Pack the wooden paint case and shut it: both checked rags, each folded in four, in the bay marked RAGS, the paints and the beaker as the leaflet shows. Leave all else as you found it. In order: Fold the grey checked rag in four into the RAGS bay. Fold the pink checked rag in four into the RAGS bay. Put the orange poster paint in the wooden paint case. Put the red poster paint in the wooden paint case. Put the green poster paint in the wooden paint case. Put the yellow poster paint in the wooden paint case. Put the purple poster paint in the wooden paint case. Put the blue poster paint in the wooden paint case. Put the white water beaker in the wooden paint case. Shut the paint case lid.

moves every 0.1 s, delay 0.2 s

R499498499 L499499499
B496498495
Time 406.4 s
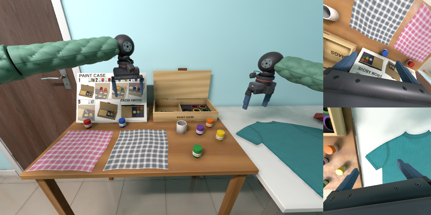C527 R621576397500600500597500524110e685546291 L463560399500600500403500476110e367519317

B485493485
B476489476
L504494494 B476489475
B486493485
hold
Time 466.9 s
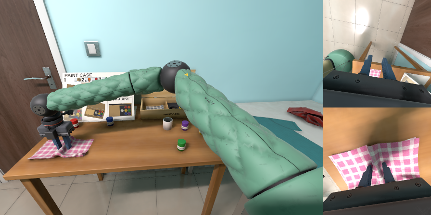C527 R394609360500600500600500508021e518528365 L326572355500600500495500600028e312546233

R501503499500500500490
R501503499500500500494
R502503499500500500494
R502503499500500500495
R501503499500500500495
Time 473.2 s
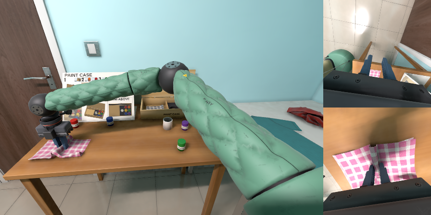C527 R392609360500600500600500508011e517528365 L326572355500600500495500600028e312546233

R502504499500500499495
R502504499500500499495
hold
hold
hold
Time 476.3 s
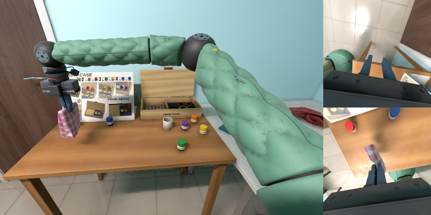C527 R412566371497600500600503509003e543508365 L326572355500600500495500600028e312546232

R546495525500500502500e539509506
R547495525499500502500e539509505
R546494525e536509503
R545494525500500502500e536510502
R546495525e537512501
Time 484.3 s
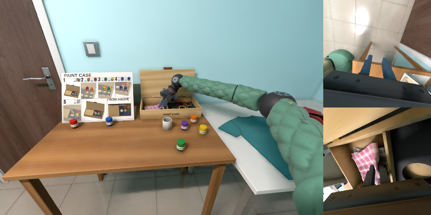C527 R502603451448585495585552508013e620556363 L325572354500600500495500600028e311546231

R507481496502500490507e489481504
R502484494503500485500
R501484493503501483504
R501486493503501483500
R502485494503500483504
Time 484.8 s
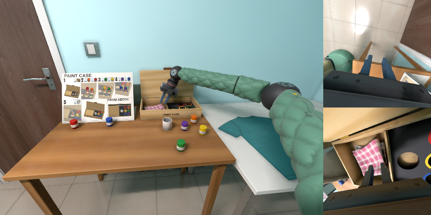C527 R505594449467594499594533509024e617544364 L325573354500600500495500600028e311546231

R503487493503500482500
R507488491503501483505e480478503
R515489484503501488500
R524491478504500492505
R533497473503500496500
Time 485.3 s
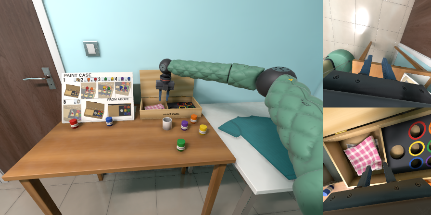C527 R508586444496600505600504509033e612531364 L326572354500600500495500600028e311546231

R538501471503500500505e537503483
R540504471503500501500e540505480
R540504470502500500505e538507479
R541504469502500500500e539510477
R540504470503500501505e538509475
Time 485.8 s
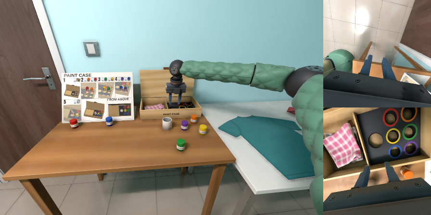C527 R528587429499599512600500509048e634531352 L325572354500600500495500600028e310546232

R539504471503500501500
R539504471502500500500
R531502477501500500500
R522501483501500500500
R511500491
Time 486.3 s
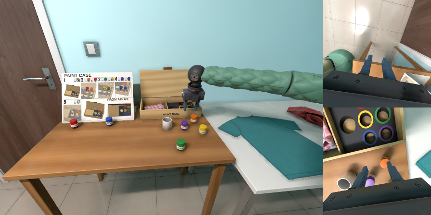C527 R548590414498599517600500509053e655536336 L325572355500600500495500600028e310546232

R504500498500500500503
hold
R500499499
hold
hold
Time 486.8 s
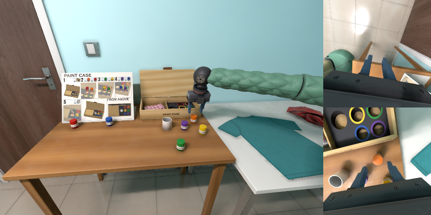C527 R550591412498598517600500509056e658538334 L325572355500600500495500600028e310546232

hold
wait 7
R501506504
R502513508
R503517508e495503506
R503517506
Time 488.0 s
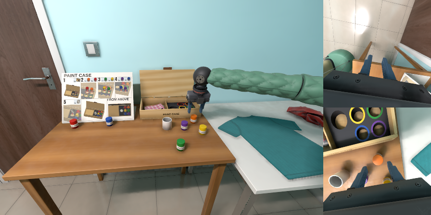C527 R550593413498598517600500509056e657539335 L325572355500600500495500600028e310546232

R502514503
R501513500
R501507499
hold
hold
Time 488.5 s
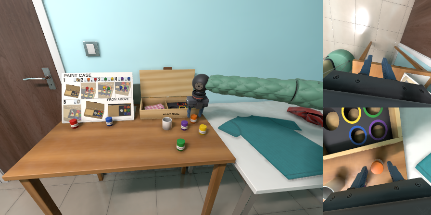C527 R551601416498599517600500509056e657540335 L325572355500600500495500600028e310546232

R500498499500500500475
hold
R501499499
hold
hold
hold
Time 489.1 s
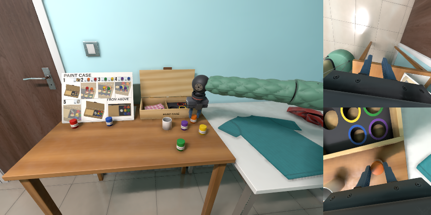C527 R551601416498598517600500509035e657540335 L325572355500600500495500600028e310546232

R501486500500500500496
R501471500
R501458503e493486504
R501454509e490483506
R501467525e484488513
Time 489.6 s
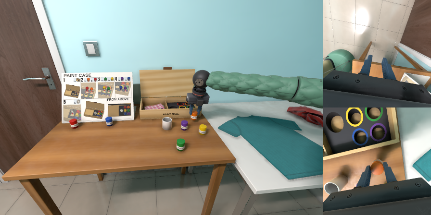C527 R551590416498599517600500509035e656537335 L325572355500600500495500600028e310546232

R502483541e477493520
R503495550e474498523
R503500550e472500524
R503501551e469499525
R503501550e468501525
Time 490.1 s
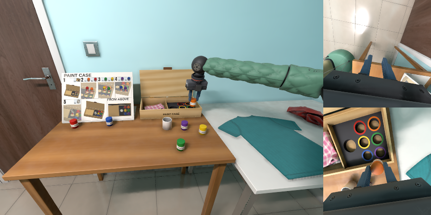C527 R552581438498599516600500509035e646533343 L325572355500600500495500600028e310546232

R503501550e466503525
R503501548e465503524
R503502540
R502500528
R502499514
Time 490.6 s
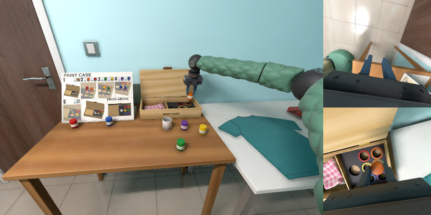C527 R553582464498599516600500509035e631532354 L325572354500600500495500600028e311546232

hold
R502499499501500500500
hold
hold
hold
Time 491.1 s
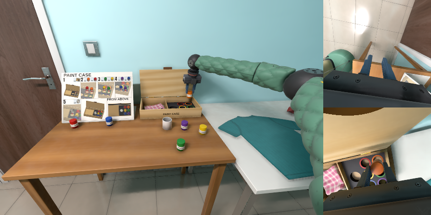C527 R553582468498598518600500509035e629533355 L325572354500600500495500600028e310546232

hold
R501509499
R500520499
R501524499
R501523499e494511506
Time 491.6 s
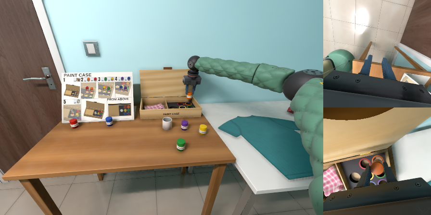C527 R553587468499598517600500509035e629535356 L325572354500600500495500600028e311546232

R501519499e494509505
R500514499e493507505
R501511499
R501510499
R501506499
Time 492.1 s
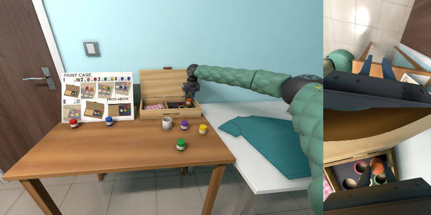C527 R553598468499598517600500509035e630538356 L325572354500600500495500600028e310546231

hold
hold
R501499499500500500510
R501499499500500500505
hold
hold
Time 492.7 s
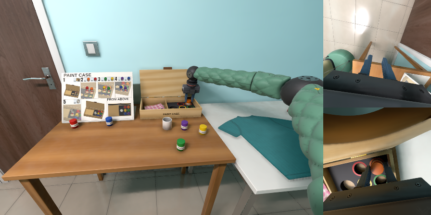C527 R553600468499598517600500509045e630539356 L325572354500600500495500600028e310546232

hold
hold
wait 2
R501491499
R501478499
R494469495
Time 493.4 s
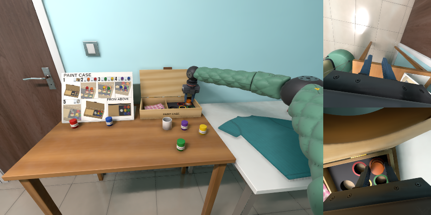C527 R553599468499598517600500509040e630539356 L325572354500600500495500600028e310546231

R483469487e489488504
R472477480500500500504e488490505
R464490474e487494506
R459498471e485498508
R458500470e484498508
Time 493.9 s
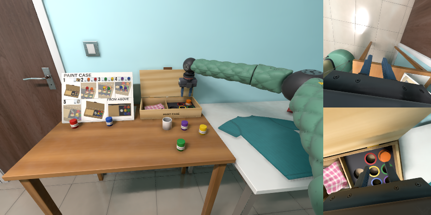C527 R541586460499598518600500509044e628533356 L325572354500600500495500600028e310546232

R459500470500499501503e483499509
R458500469e481499510
R459499470e478498511
R458499470e475498512
R458500471499500500504e475498511
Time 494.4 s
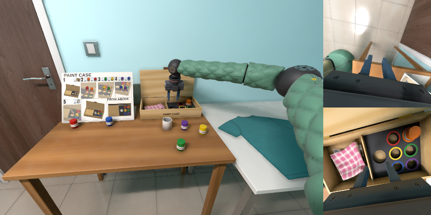C527 R517587443498598518599500510047e621530359 L325572354500600500495500600028e311546232

R457500470e472498512
R459499470e473498511
R457499470e469498512
R456499472500500501504e464498513
R456500475e463498512
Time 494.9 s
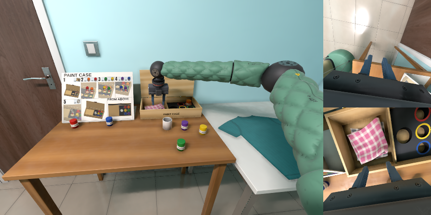C527 R493587427498598517599500510051e609527364 L325572354500600500495500600028e311546232

R455499476500500500500
R454499479
R452500481e454500511
R451500483
R451499485
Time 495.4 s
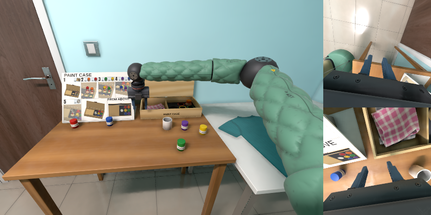C527 R467588415499598517600500510055e589524369 L326572354500600500495500600028e311546232

R450500487e448503507
R449500489e446503505
R450499490e445506504
R451500491e446508502
R450500491e445507499
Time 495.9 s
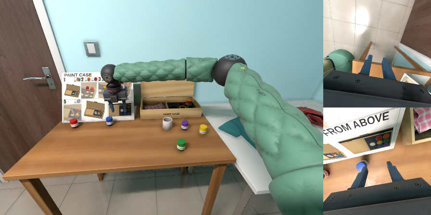C527 R439589409499599517600499510055e564524372 L326572354500600500495500600028e311546232

R450499490e444507497
R450499490e443509495
R449499490e443509492
R450500491e442512490
R450500491e441512487
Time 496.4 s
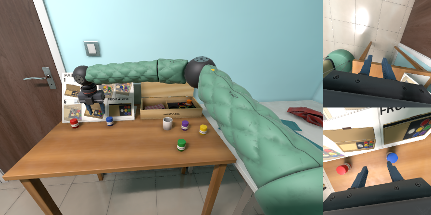C527 R410589404499599517600500510055e536525369 L326572354500600500495500600028e312546232

R450500490e441513484
R457499492e448513484
R467499493e455513486
R482499496e471510490
R494499498
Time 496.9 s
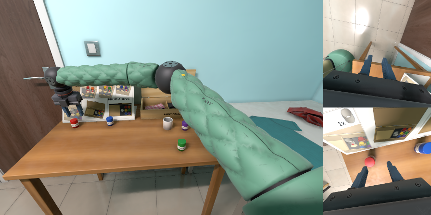C527 R386590400499599517600499510055e511529362 L327572354500600500495500600028e312546232

hold
hold
R501498499
hold
hold
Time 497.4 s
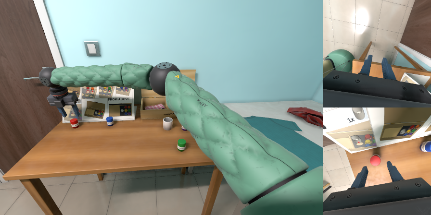C527 R383590399498598517600500510055e509529362 L327572354500600500495500600028e312546232

hold
hold
hold
R502498500
hold
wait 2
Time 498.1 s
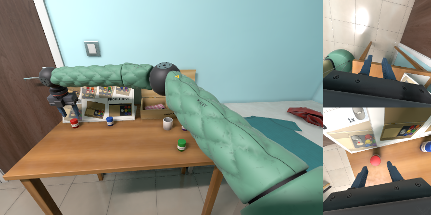C527 R384590400498598517600500510055e509529362 L327572354500600500495500600028e312546232

R500505503
R498512506
R498517506
R499518504
R500515502
R501511500
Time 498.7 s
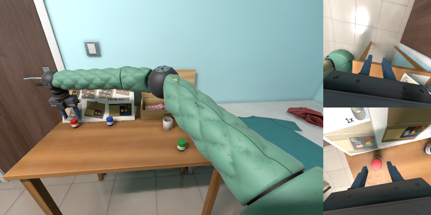C527 R383597402499599517600500510055e507534362 L327572354500600500495500600028e312546232

R502505499
hold
R501498499
R501498499500500500476
hold
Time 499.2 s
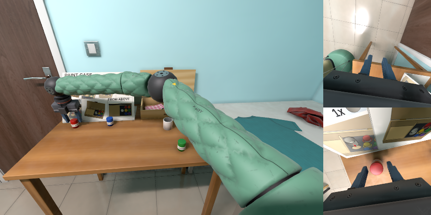C527 R382601402498598517600500510055e507536362 L327572354500600500495500600028e312546232

hold
hold
hold
hold
R501484499e492497494
R502468499e493489493
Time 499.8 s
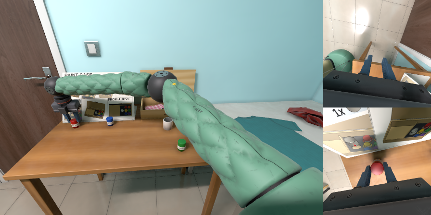C527 R382601402499599517600500510035e507536362 L327572354500600500495500600028e312546232

R506456499e496485494
R514453501
R531467503
R546484506e536495513
R553495508e543498514
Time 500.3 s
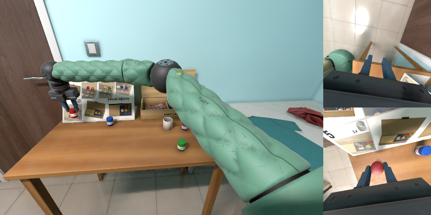C527 R389582403498598518600500510035e514525363 L327572354500600500495500600028e312546233

R554499507e544501513
R553500506e543502511
R554499506e544504510
R554500506e544505508
R554500507e543505506
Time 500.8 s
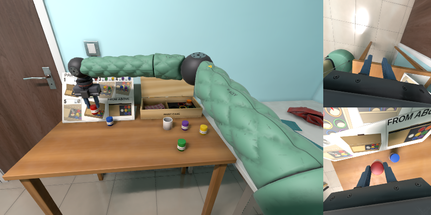C527 R418581407498598518600500510035e543521370 L326572354500600500495500600028e312546232

R554500507e543505504
R553500507e542505502
R553499508e541505500
R553499510e541507499
R552499513e539508498
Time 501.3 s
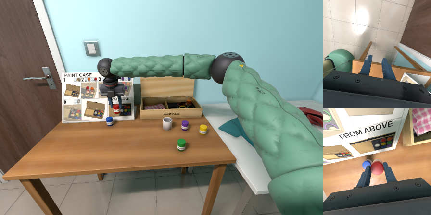C527 R447582411498598518600500510035e572521371 L326572354500600500495500600028e311546232

R552499516e536508497
R551499518e534509496
R550499521e532508495
R548499524e528508495
R548499527e526509495
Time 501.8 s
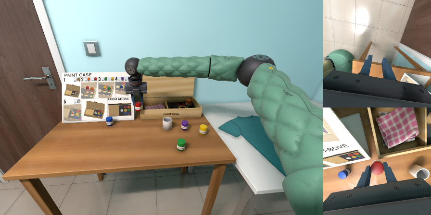C527 R474582421498598517600500510035e595524368 L326572354500600500495500600028e311546232

R544500528e521510496
R543499529e518510496
R544499530e516508496
R545499531e514509497
R544498531e513510497
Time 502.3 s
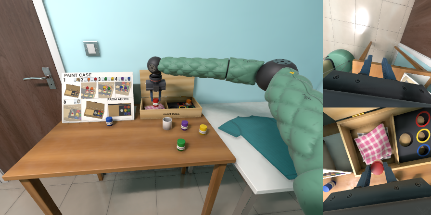C527 R499582437498599517600500510035e610527363 L326572354500600500495500600028e311546232

R543499530e510510498
R544500531e508508498
R545500532e506508499
R543499530e504509500
R541499529e501508501
